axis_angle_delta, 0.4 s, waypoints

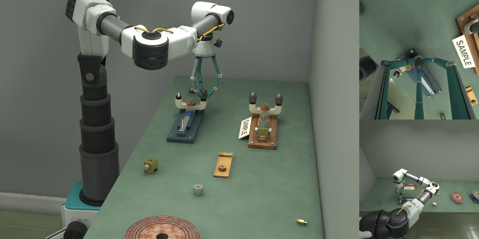R 438 -159 96, 0 0 -100, 35 -94 0, 20, tips 0 -16 199, 14 9 199, -14 9 199. Base. Camera 481 -2004 795, -6 91 -40, 100 7 -1

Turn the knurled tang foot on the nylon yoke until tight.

position: 0.0 0.0 0.0; rotation: 0.00 0.00 -1.00 61.9; gripper: 0.5; thumb: 0.0 1.0 -0.3; index: -1.4 -0.8 -0.5; middle: 1.1 -0.9 -0.4
base: 0.0 0.0 0.0
